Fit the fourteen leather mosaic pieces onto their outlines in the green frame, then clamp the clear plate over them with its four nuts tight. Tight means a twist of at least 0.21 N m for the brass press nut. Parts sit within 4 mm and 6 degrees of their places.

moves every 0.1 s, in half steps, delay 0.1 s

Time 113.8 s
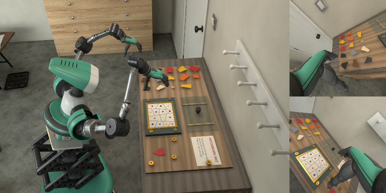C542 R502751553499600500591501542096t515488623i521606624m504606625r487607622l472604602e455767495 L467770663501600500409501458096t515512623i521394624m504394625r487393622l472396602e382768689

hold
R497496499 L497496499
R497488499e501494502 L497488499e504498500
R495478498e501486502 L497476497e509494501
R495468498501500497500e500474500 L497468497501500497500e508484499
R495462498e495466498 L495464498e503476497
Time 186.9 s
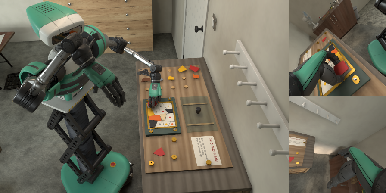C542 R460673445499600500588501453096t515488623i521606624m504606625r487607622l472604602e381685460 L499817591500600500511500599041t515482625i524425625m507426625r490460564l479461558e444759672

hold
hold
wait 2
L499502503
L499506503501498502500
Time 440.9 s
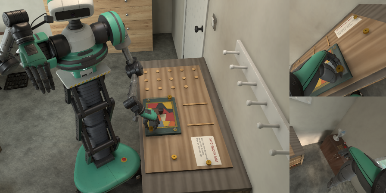C542 R405660455499600501555501416096t515488623i521606624m504606625r487607622l472604602e344673505 L496815537500600499400500492018t514471624i523436625m505438624r490457556l478458551e471774621

hold
L500500500
hold
hold
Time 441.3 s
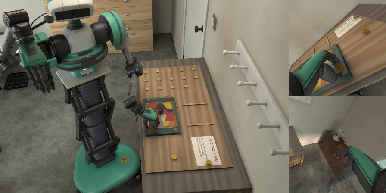C542 R405660454499600501555501416096t515488623i521606624m504606625r487607622l472604602e344673505 L496815537500600500400500492019t514471624i523436625m505438624r490457556l478458551e471774621

hold
L498500501500502500500
L498500501500506500500t502486496i499511497m501503499
L498500501500516500500
L498500501500530500500
L500500500501564502500
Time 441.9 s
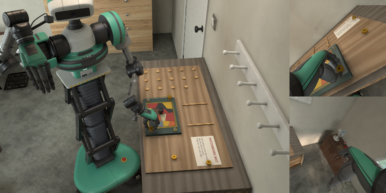C542 R405660454499600501555501416096t515488623i521606624m504606625r487607622l472604602e344673505 L496815537500600500400500503019t514471624i524436626m506438625r490457556l478458551e473773624

L500500500501596502500
L500500500501614502500e583452588
L500500500499616503500
L500500500499618503500
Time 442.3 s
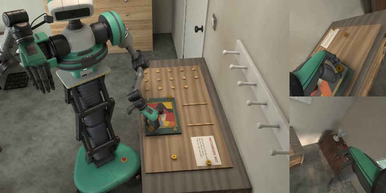C542 R405660455499600501555501416096t515488623i521606624m504606625r487607622l472604602e344673505 L496815537500600501428499570019t514470624i525436626m507437625r490457556l478458551e488765640

L498502501499616503500
L498502501499612503500
L498502501500606504500t502488497e574420490
L498502501500598504500e567420469
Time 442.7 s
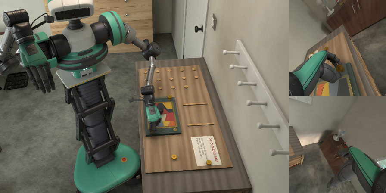C542 R405660454499600501555501416096t515488623i521606624m504606625r487607622l472604602e344673505 L496815537501600501491499600019t513470624i524436626m506437625r490457556l478458551e504750643

L501502502501592504500e551436456
L503502501501590502500t505487497i498510497
L501502502501596502500
L498502501501604502500
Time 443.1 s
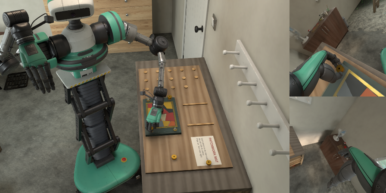C542 R405660454499600501555501416096t515488623i521606624m504606625r487607622l472604602e344673505 L497815536501600500561499579019t515471624i524436626m507437625r490457556l478458551e510742634

L498502501501612504500
L498502501501616502500e485504392
L498502501501618502500
L498500501502618499500
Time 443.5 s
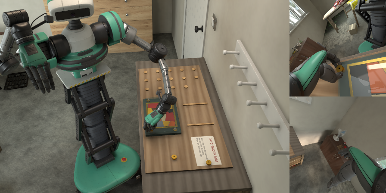C542 R405660454499600501555501416096t515488623i521606624m504606625r487607622l472604602e344673505 L496815536501600499598500521019t515471624i524436626m507438625r490457556l478458551e507744613

L498500501502618499500
L498500501502618499500
L499500503503618501500
L499500503500618500500e471482434
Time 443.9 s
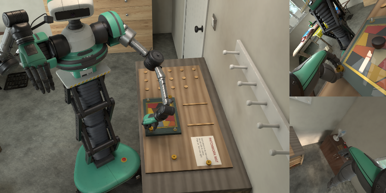C542 R405660454499600501555501416096t515488623i521606624m504606625r487607622l472604602e344673505 L496815536500600499581499442019t516471625i524436626m506438624r490457556l478458551e499741594

L499500503500618500500
L499500503500612500500t501486496m500502499
L499500503502574499500
L500500500500530500500
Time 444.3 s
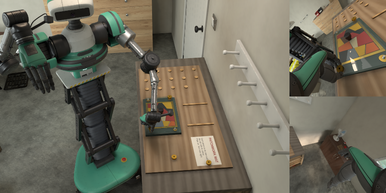C542 R405660454499600501555501416096t515488623i521606624m504606625r487607622l472604602e344673505 L495815536500600499514499401019t515471625i524436626m507438624r490457556l478458551e496738588

L500500500500506500500
hold
Lt501489497i498508498
L501500502501492502500t500496499i499503499m500501500
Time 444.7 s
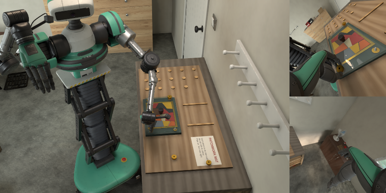C542 R405660454499600501555501416096t515488623i521606624m504606625r487607622l472604602e344673505 L495815536501600499508499400019t515471624i524436626m507438624r490457556l478458551e496738588

L503500501501478502500t500501500i500499500m500499500
L503500501502440499500
L502500499502402499500t501501500i500498500m500498500e505508513
L503502501500382500500t501502500i500497500m500498500
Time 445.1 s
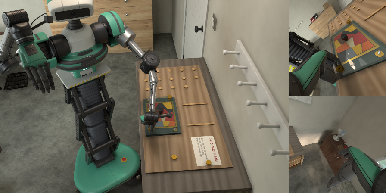C542 R405660454499600501555501416096t515488623i521606624m504606625r487607622l472604602e344673505 L495815536500600501546500411024t514474625i524435626m507436625r490457556l478458551e496740589

L503500501500376500500t501502500i500497500m500497500
L503500503500374500500e541518585
L503498501500374500500t501500500i500499500r500501502l500501501
L501498502500374500500r500500504
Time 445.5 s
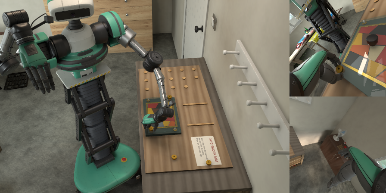C542 R405660454499600501555501416096t515488623i521606624m504606625r487607622l472604602e344673505 L496816536500600501595500468028t515476625i524432626m507433625r490457556l478458551e504743604

L501498502498374501500t500499500r500501503l501502505e534508627
L501498502497374499500r500502506l500501503
L499498503497374499500m500499501r500501504l501502504
L498498501496388501500r500500503l501501504
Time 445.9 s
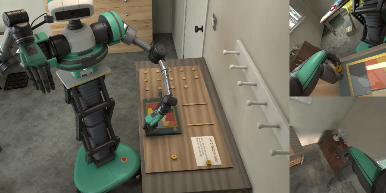C542 R405660454499600501555501416096t515488623i521606624m504606625r487607622l472604602e344673505 L496816537500600501585500553028t515475625i524432626m507433625r490459562l478460555e509743629

L498496501496402500500r500500502
L497498499497412499500e496496555
L496498500497416499500r500500502l500500501e484516545
L496498500497418499500r500501501
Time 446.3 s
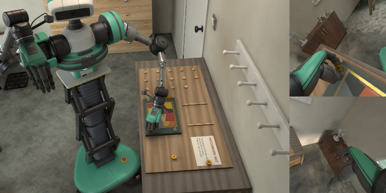C542 R405660454499600501555501416096t515488623i521606624m504606625r487607622l472604602e344673505 L496816537500600499524501597028t515475625i524432626m507432626r490459565l479461559e509743641

L497498499497418499500r500501501
L497498499497408499500r500501501
L497498499499394496500
L499498498499384496500
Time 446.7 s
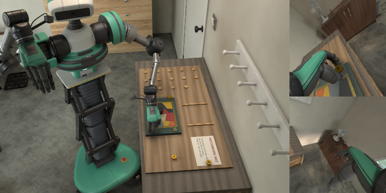C542 R405660455499600501555501416096t515488623i521606624m504606625r487607622l472604602e344673505 L496816537500600498460502592028t515475625i524432626m507432626r490460566l479461559e500754644

L501496497499378496500
L501498497500374496500
L499498498502372495500e408564399
L497500499503374497500
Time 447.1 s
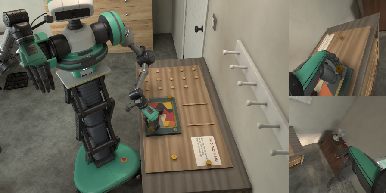C542 R405660455499600501555501416096t515488623i521606624m504606625r487607622l472604602e344673505 L496816537502600498408503539028t515475625i524432626m507432626r490460566l479461559e482770631

L499498498503376497500
L496500500503410497500
L496498500504458499500
L498498501502490499500
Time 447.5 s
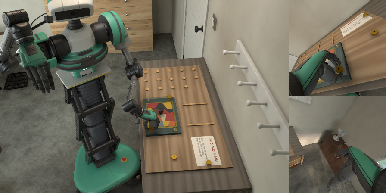C542 R405660454499600501555501416096t515488623i521606624m504606625r487607622l472604602e344673505 L496816536504600501406504467028t515475625i524432626m507432626r490460566l479461559e470773614

hold
L499500503500500500500t500498500i500503500m500502500
L500500500500502500500t500494500i500507500m500506500
L500500500500504500500t500494500m500506500
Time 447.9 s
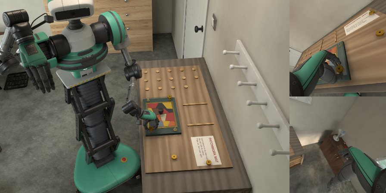C542 R405660455499600501555501416096t515488623i521606624m504606625r487607622l472604602e344673505 L496815537504600501406504466026t515474625i524433626m507433626r490460566l479461559e469773614

L500498500500512500500t500499499i500507499m500506499
L501500502500524500500t501495499i499504499m500503499
L501500502501556502500t501490497i499505498m499504498r500500498l500499499e541494553
L500500500501592502500t501484496i498507498m499505497r500500497l501500497
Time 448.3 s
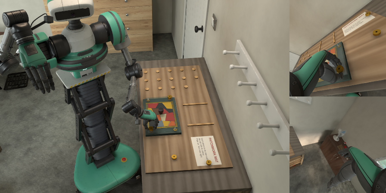C542 R405660454499600501555501417096t515488623i521606624m504606625r487607622l472604602e344673505 L496816537504600501402504479021t515473625i524437626m507437626r490460566l479461559e473773619

L498500501498616501500t501484496r500500497l501500497
L499498503498624501500t501485496i499508498m500505498r500500497l501500497e588450607
L499498503499624503500i499509497r500500497
L500500500501624502500t501487496r500500497l500500498
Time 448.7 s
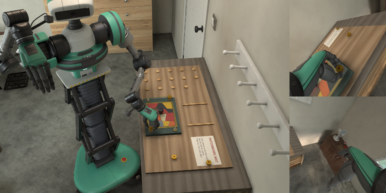C542 R405660455499600501555501416096t515488623i521606624m504606625r487607622l472604602e344673505 L496816537504600498424504565019t515471624i524436626m506437625r490460561l479461555e491763639

L498500501499618503500
L498500501499608503500r500500497l500499498
L499500503500598504500
L499498503500588504500
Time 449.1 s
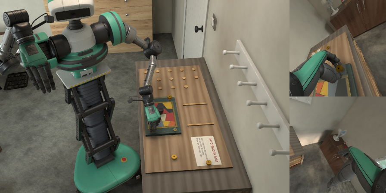C542 R405660454499600501555501416096t515488623i521606624m504606625r487607622l472604602e344673505 L496816537502600497483503599019t514471624i524436626m506437625r491460559l479460553e505748645

L499500503499580503500r499499499l500499498e541444473
L499500503499576503500
L501500502501578502500
L501500502501582502500t502488497r500499499l500499499
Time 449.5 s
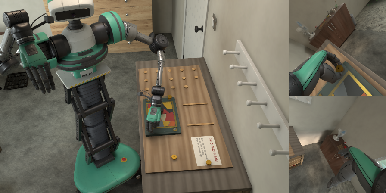C542 R405660454499600501555501416096t515488623i521606624m504606625r487607622l472604602e344673505 L496816537499600497545503589019t514470624i524436626m506437625r490459557l478459551e511740638

L498498501499588503500
L498500501501602504500
L498500501501616502500r500498499
L498498501501624502500
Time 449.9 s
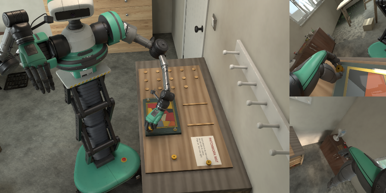C542 R405660454499600501555501416096t515488623i521606624m504606625r487607622l472604602e344673505 L496816536497600498588504548019t514471624i524436626m506437625r490459556l478458551e508744622

L498498501501624502500t502489497i499508498m500505498
L498500501501624502500t503488497i498509498m500506498e465476370
L499498503500624500500t502488497i499508498m500505498
L501498502500624500500t502486497
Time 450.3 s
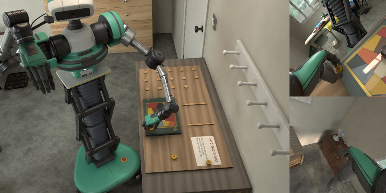C542 R405660454499600501555501416096t515488623i521606624m504606625r487607622l472604602e344673505 L496816536496600501588504453019t514472624i524437626m506438625r490457556l478458550e501741597

L501498502502624499500t502487497m500503499
L501498502502624499500t502489497i499506498
L499498503500616500500e487482473
L499498503500576500500
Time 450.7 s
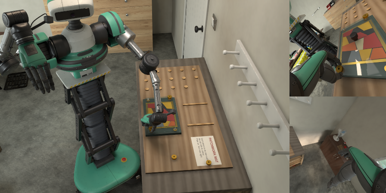C542 R405660454499600501555501416096t515488623i521606624m504606625r487607622l472604602e344673505 L496816536499600504521504402020t514472624i524437626m506438625r490457556l478458550e494738586

Lt502487497i498507498
Lt501488497
Lt501487497
Lt501489498i499506499
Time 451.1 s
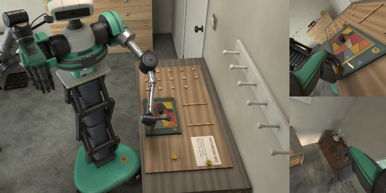C542 R405660454499600501555501416096t515488623i521606624m504606625r487607622l472604602e344673505 L496815537500600504508504400020t514472624i523437626m506438625r490457556l478458550e494737585

L501498502500490500500t500496500i500502500m500501500
L500500500500474500500t500501500i500499500m500499500
L500500500500436500500t500501500m500499500
L500500500500400500500t501502499i500498499m500498499
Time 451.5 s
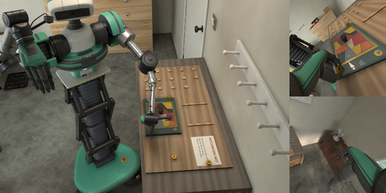C542 R405660454499600501555501416096t515488623i521606624m504606625r487607622l472604602e344673505 L496815536499600504538504407024t513475625i523436626m506436626r490457556l478458550e494738585

L503500501500380500500t501502500i500497500m500498500
L503500501500376500500t501503500i500497500m500497500e543514569
L503500503499374498500t500501500i500497500m500497500r500500501l500500501
L501498502499374498500t500499500r500502504l500502503
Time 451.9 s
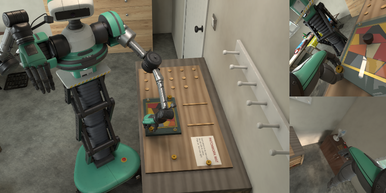C542 R405660454499600501555501417096t515488623i521606624m504606625r487607622l472604602e344673505 L496816536497600502591503460029t514477625i524433626m506433625r490457556l478458551e501741598

L499498503498374501500r500501503l501503504e545514628
L499498503498374501500r500502506l500501504
L499498503498374501500r500501505l500500503
L498496501497378499500r500500504l500500502
